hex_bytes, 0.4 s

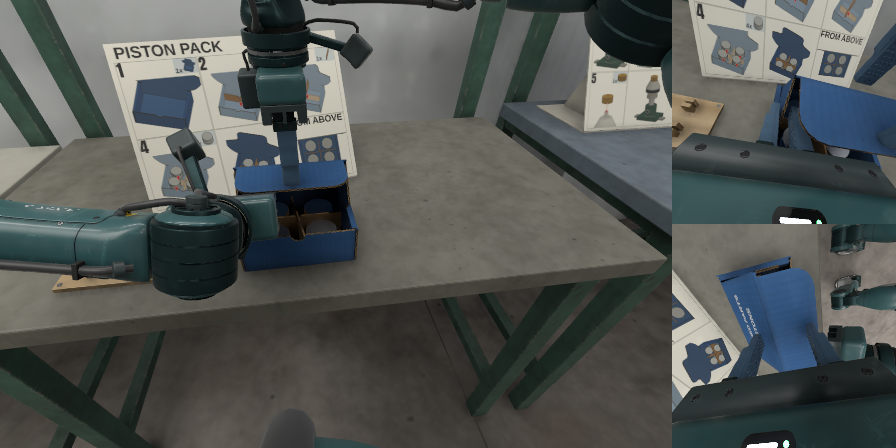R -61 202 366, 0 100 -1, 16 -1 -99, 59. L -136 266 358, -12 44 89, 99 -1 14, 14. Base. Head -7 40. Camera 1193, 0 65 76, 100 0 0

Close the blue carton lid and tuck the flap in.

80580182C8368077FD7838D2704705800800800E02800800800800800
